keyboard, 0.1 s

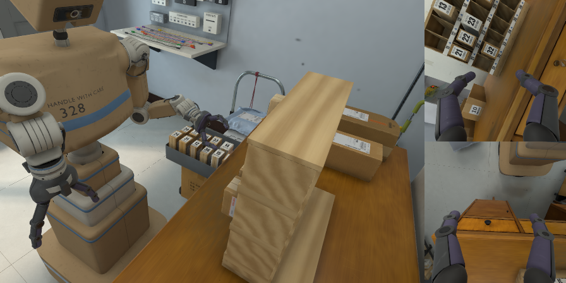R -292 509 371, 0 100 0, 50 0 87, 126, tips 0 -74 146, 0 74 147. L 73 520 765, 60 2 -80, -39 88 -27, 75, tips 0 46 146, 0 -45 146. Base. Camera 915, 5 58 81, 100 -8 0

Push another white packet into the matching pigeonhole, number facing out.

L> a1 f9 w19 k1 q2 j3
